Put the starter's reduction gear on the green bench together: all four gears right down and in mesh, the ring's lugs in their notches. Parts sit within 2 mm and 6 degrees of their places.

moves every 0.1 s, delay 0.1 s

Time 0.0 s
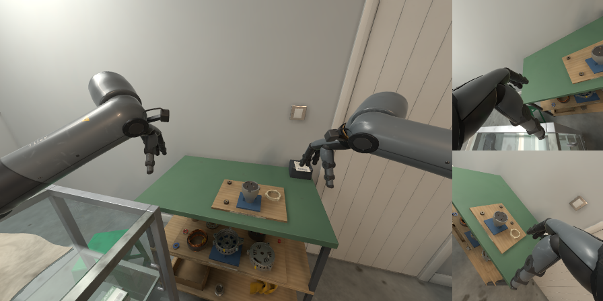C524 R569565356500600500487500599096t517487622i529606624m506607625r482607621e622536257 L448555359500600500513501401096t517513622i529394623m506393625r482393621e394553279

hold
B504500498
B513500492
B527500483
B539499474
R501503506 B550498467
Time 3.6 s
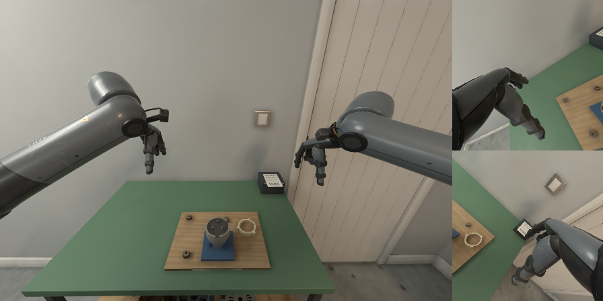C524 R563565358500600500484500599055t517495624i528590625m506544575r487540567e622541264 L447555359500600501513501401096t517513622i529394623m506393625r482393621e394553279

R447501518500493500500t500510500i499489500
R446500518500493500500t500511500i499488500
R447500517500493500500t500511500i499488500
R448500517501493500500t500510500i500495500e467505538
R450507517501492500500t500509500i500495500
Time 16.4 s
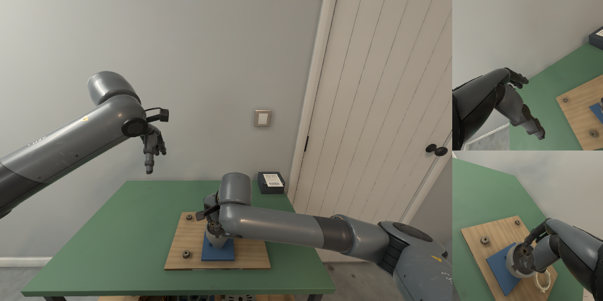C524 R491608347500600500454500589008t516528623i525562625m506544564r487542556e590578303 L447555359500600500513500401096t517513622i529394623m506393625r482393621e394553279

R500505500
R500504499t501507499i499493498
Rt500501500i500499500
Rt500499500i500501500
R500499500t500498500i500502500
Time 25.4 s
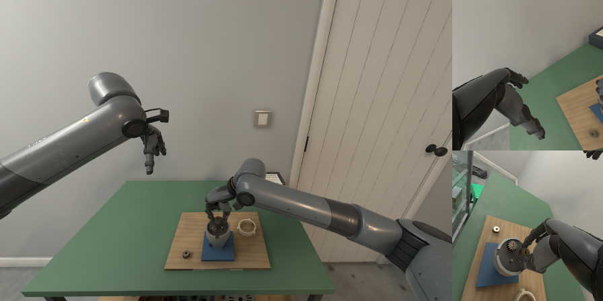C524 R494609353500600500410500543009t516527623i525561625m506545564r486542557e594575301 L447556359500600500513500401096t517513622i529394623m506393625r482393621e394553279

R500502500t501503499i500497499
Rt500499500i500501500
Rt500499500i500501500
Rt500498500i500502500
Rt500498500i500502500
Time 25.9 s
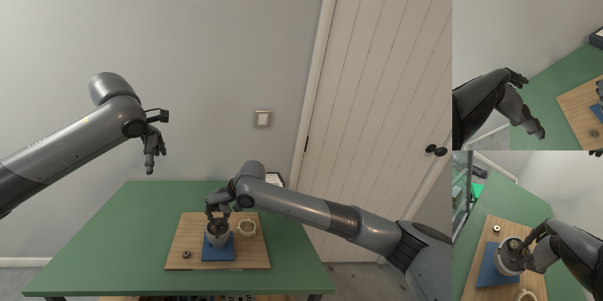C524 R494610353500600500410500544012t516525623i525563625m506545564r486542557e594576301 L447556359500600500513500401096t517513622i529394623m506393625r482393621e394553279

Rt500497500i500503500
Rt500498500i500505500m500499503r500499502
Rt501500500m500500506r500499505
Rm500500506r500498506
Rt500502500i500502500m500500505r500499505
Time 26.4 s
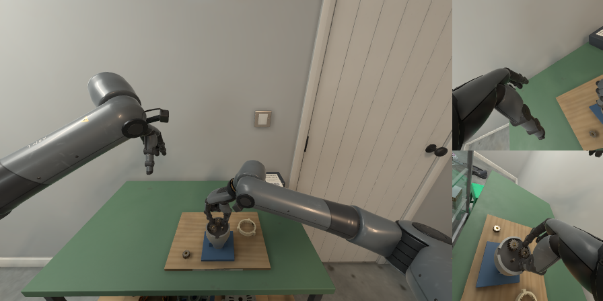C524 R494610353500600500410500544016t516523623i525567625m506544566r487541558e594576301 L447556359500600500513500401096t517513622i529394623m506393625r482393621e394553279

Rt500501500i500502500
hold
Rr500500501
Ri500502500
R500499500
R500494500i500502500
R498488499500499500500t500497500i500505500m500500501r500500501
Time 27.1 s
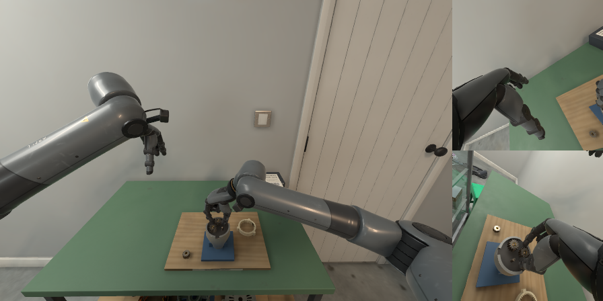C524 R494610353500600500410500543015t517524623i525568625m506544571r487540564e594576301 L447556359500600500513500401096t517513622i529394623m506393625r482393621e394553279

R489487495500497500500i500503500m500500502r500500502
R478489489500494500500m500500503e487494510
R470493485500490499500
R465496484500487499500i500499500r500500501
R460501482500485500500m500500501
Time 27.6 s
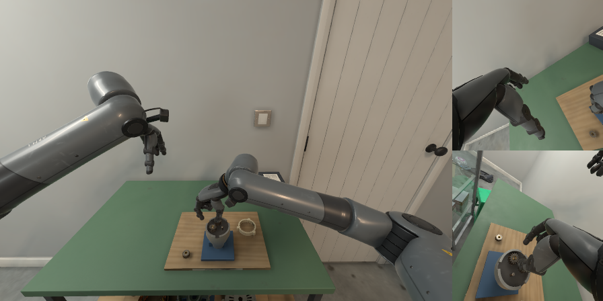C524 R486604349500600500406500535019t516522623i526572625m506544574r487540566e589573305 L447555359500600500513500401096t517513622i529394623m506393625r482393621e394553279

R460507481500484501500
R468520484500484501500
R478534489500484500500
R489542495500485500500
R497545498500486501500
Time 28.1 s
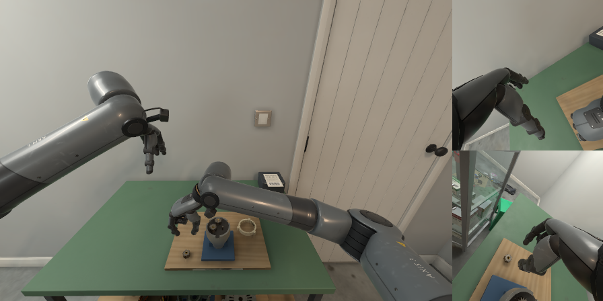C524 R468612341500600500400500507019t516522623i526571625m506544575r487540566e575577310 L447555359500600500513501401096t517513622i529394623m506393625r482393621e394553279

R500536500500490501500
R501524500500493500500
R500512500
hold
hold
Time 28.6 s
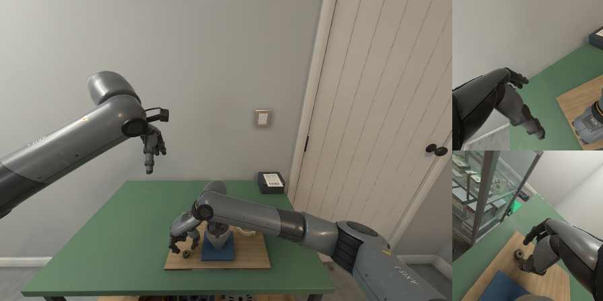C524 R467628340500600500401500490019t516522623i526571625m506544575r487540566e572584308 L447555359500600500513500401096t517513622i529394623m506393625r482393621e394553279

hold
hold
R500505500
R500511499e500502499
R500513499e500502499
R500511500
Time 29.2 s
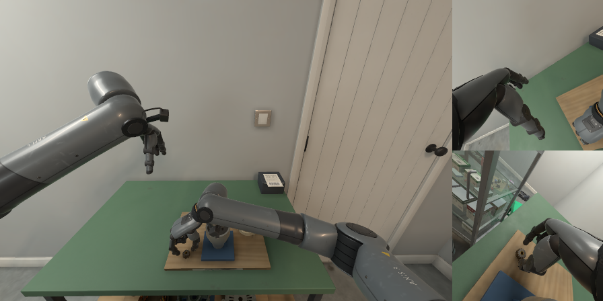C524 R467631340500600500401500490019t516522623i526571625m506544575r487540566e572585308 L447555359500600500513500401096t517513622i529394623m506393625r482393621e394553279

R500507500
hold
hold
Rt500502500i500499500
Rt500504500i499496500
hold
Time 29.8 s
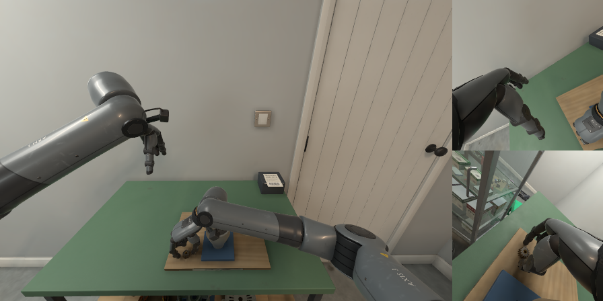C524 R467633340500600500401500490019t517522623i526570625m506544575r487540566e572585308 L447555359500600500513501401096t517513622i529394623m506393625r482393621e394553279

Rt500504500
Rt500504500i499496500
Ri499496500
Rt500504500i499495500
Rt500503500i499495500
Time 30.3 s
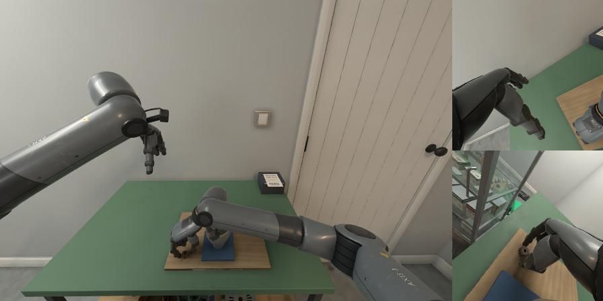C524 R467633340500600500401500490011t517527623i525566625m506544575r487540566e572585308 L447555359500600500513501401096t517513622i529394623m506393625r482393621e394553279

Rt500499500i500498500
Rt501504499i500494498m500500499r500500499
Rt501509497i499489496m500500497r500500497
Rt502513497i499487496
Rm500500497r500500497
Rt502512497m500500497r500500497
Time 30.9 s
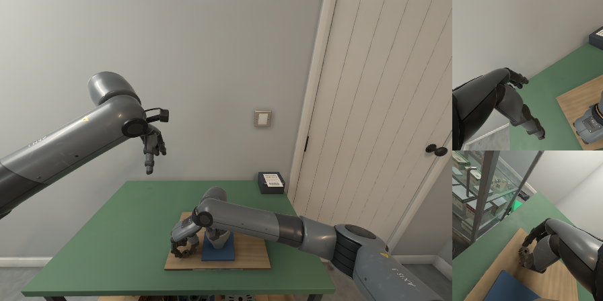C524 R467633340500600500401500490008t516529623i525563624m506544572r487540564e572585308 L447555359500600500513500401096t517513622i529394623m506393625r482393621e394553279

Rm500500497
Rm500500497r500500497
hold
Rm500500497r500500497
R501496500
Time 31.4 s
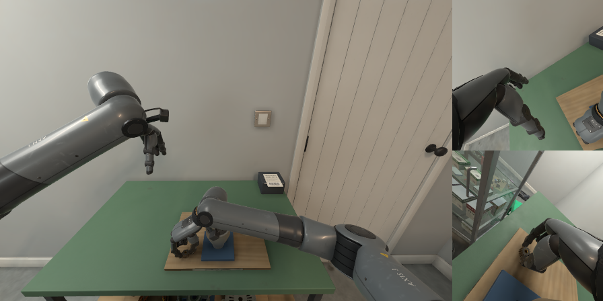C524 R467633340500600500401500490008t516529623i525563625m506544568r487540560e572585308 L447555359500600500513501401096t517513622i529394623m506393625r482393621e394553279

R501489500500499500500
R503479500500496500500t502509498i499490497m500500497r500501498
R506472501500491500500t502505499i499494498
R508464502500487500500i499495498m500501498r500502499
R510458502500484500500t502506499i499493498
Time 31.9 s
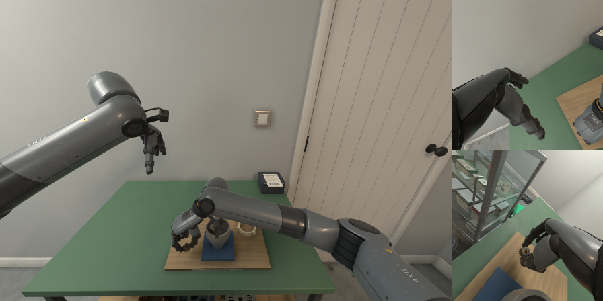C524 R469624340500600500402500481008t516529623i525564625m506544564r487541557e572582309 L447555359500600500513500401096t517513622i529394623m506393625r482393621e394553279

R511455502500483500500t502508498i499492498
R512457502500483500500t502509498i499491498
R515465502499484500500t502511497i499490497
R520475503499485499500t502512497i499488496
R529485505499484499500e505489501
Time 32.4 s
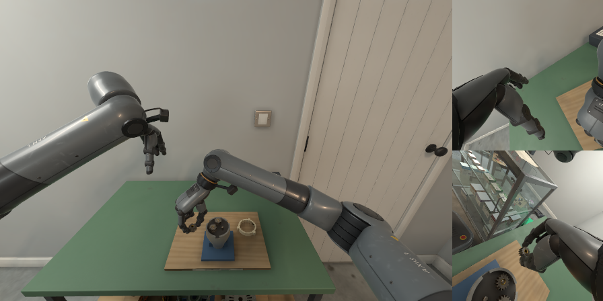C524 R476603342499600500412499453008t516529623i525563625m506545564r486543557e571573312 L447555359500600500513501401096t517513622i529394623m506393625r482393621e394553279

R537494507500483500500t503512497e511492499
R539503508500485500500
R536510506499487499500
R528512505499490499500
R519511504500493499500
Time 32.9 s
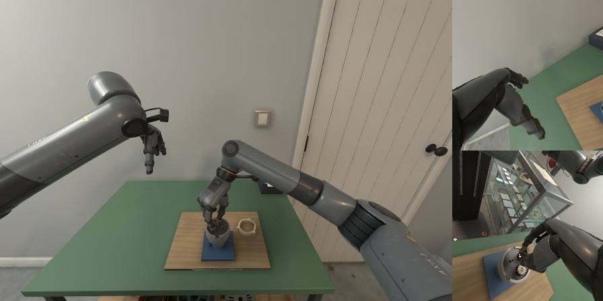C524 R494603345500600500428500431008t516529623i525563625m506545564r486543557e576571311 L447555359500600500513500401096t517513622i529394623m506393625r482393621e394553279

R510507502500496499500t503510498i499491497
Rt502506499i499495499
Rt502505499i499496499
Rt502505499m500500501r500500501
hold
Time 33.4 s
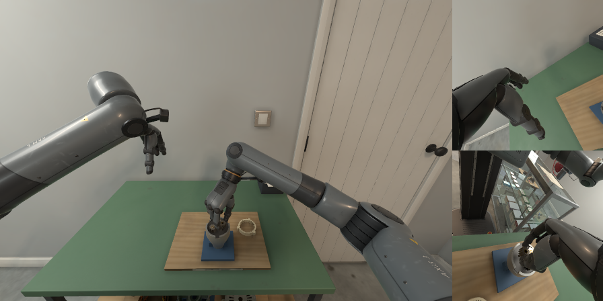C524 R498606346500600500431500427009t517529623i525564625m506545564r486543557e578572310 L447555359500600500513500401096t517513622i529394623m506393625r482393621e394553279

Rm500499502
hold
hold
R500501500500499500500
R500502500500498500500
R500504501
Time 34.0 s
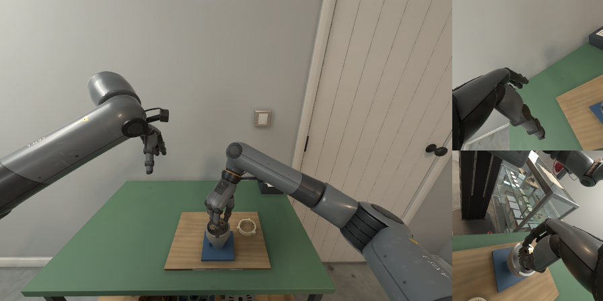C524 R498606346500600500432500427009t517529623i525564625m506544566r486543558e577572310 L447555359500600500513500401096t517513622i529394623m506393625r482393621e394553279

R500505501500499500500
R500506500
R500505499
R500505499
R500504500
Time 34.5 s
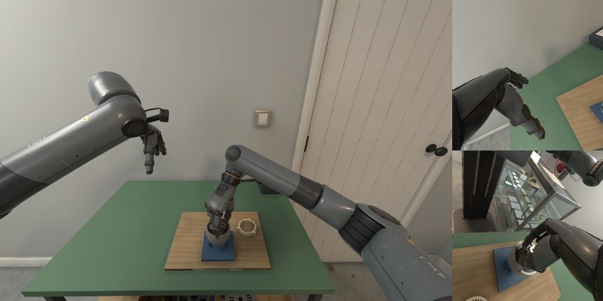C524 R498609346500600500433500426009t517529623i525564625m506544566r486543558e577573310 L447555359500600500513500401096t517513622i529394623m506393625r482393621e394553279

R500503500t500502499i500497499
Rt500501500i500499500
Rt500499500i500501500
R500500499t500498500i500502500
Rt500498500i500503500
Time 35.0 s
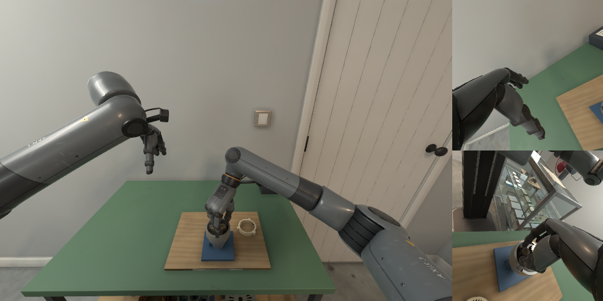C524 R498610346500600500433500426010t517528623i525565625m506544566r486543558e577574310 L447555359500600500513500401096t517513622i529394623m506393625r482393621e394553279

Rt500497500
Rt500498500i500502500m500500502r500499502
Rm500500505r500499505
Rr500499505
Rm500500503r500499503
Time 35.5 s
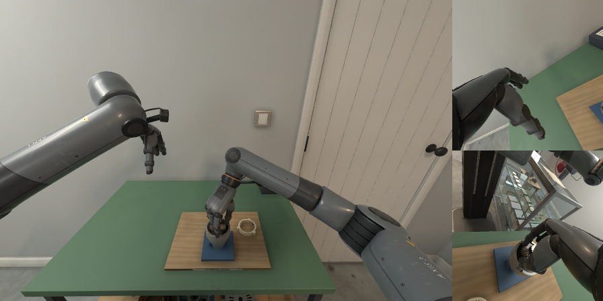C524 R498610346500600500433500426014t516525623i525568625m506544569r487542561e577574310 L447555359500600500513500401096t517513622i529394623m506393625r482393621e394553279

Rt501499500
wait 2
R500494500
R502488501t500496501i500503500m500500501
R509487508500502501500t500491501i501508500m500500502r500500502
R517491515500504501500t499486500i501513500m500500503r500500503
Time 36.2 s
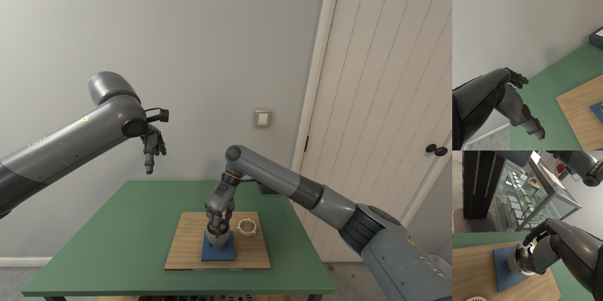C524 R498608346500600500433500426016t517524623i525569625m506544571r487541563e577573310 L447555359500600500513500401096t517513622i529394623m506393625r482393621e394553279

R525493524500505500500t500483500i502516500m500500503
R531495529500506500500t500482500i502518500r500500502
R533500531500507500500t500486500i501514500e506492499
R532508530500508499500m500500501
R525522524501508499500
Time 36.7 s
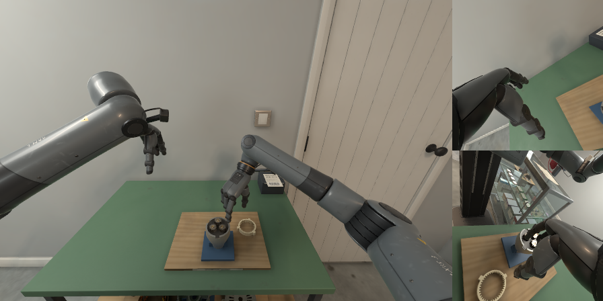C524 R511605359499600499426499433050t517501624i528592625m506544574r487541566e580570310 L447555359500600500513500401096t517513622i529394623m506393625r482393621e394553279

R518535516501508500500
R512541511500507500500
R508541507500507500500
R504533504
R502521502501502500500
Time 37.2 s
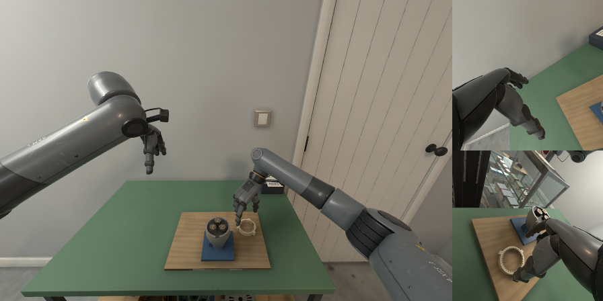C524 R520622367500600499417499444054t517498624i528594625m506544575r487541566e581576308 L447555359500600500513500401096t517513622i529394623m506393625r482393621e394553279

R500509500
hold
hold
R500500500
hold
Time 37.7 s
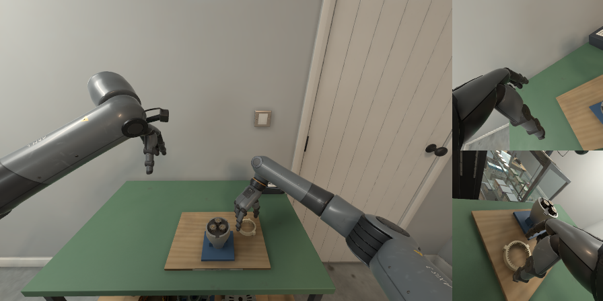C524 R521628368500600500416500445054t517498624i528594625m506544575r487541566e581578307 L447555359500600500513500401096t517513622i529394623m506393625r482393621e394553279

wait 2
R500505500
R500511500
R500514500e499501500
R501512500e500500500
R501506500e499501501
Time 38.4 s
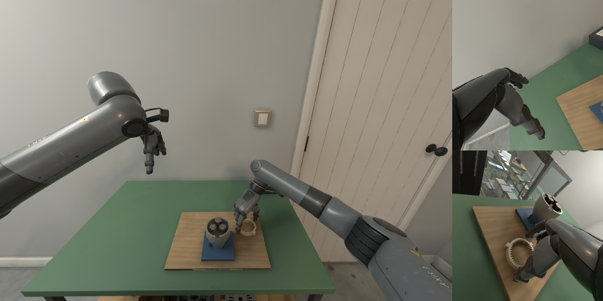C524 R521632368500600500416500445054t517498624i528594625m506544575r487541566e580579307 L447555359500600500513500401096t517513622i529394623m506393625r482393621e394553279

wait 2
Rt500502500i500499500
Rt500504500i499497500
hold
Rt500504500i500497500
Rt500504500i500497500
Ri500497500
Rt500503500i500497500
Rt500503500i500497500
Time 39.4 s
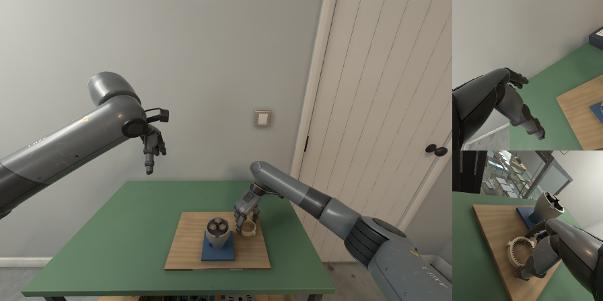C524 R521633368500600500416500445045t517505624i527589625m506544575r487541566e580579307 L447556359500600500513500401096t517513622i529394623m506393625r482393621e394553279

Rt500503500i500501500
Ri500497500m500500499
Rt500508500i499492500m500500497r500500498
Rt501512500i499486500r500500497
Rm500500497
Rt502513500i499487500m500500497r500500497
Rm500500497r500500497
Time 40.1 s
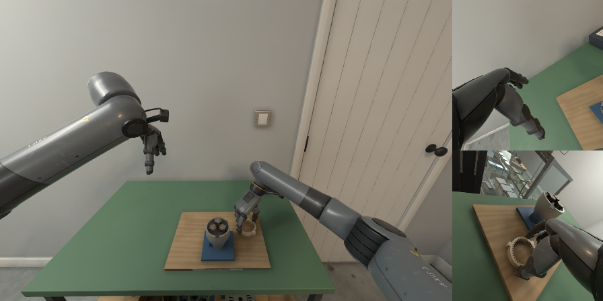C524 R521633368500600500416500445042t516506624i527587625m506544572r487541563e580579307 L447556359500600500513500401096t517513622i529394623m506393625r482393621e394553279

Rm500500497
Rm500500497r500500497
hold
R500498500m500500497r500501497
R500493500
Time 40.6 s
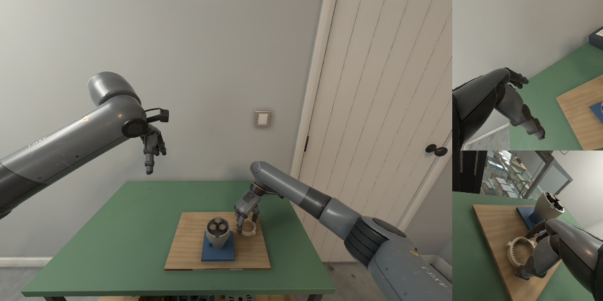C524 R521633368500600500416500445042t516506624i527587625m506544567r487541559e580579307 L447556359500600500513500401096t517513622i529394623m506393625r482393621e394553279

R499486499500501500500m500500497r500501498
R497478498500505500500
R494471496500510500500
R492463494500514500500
R490458492500517500500
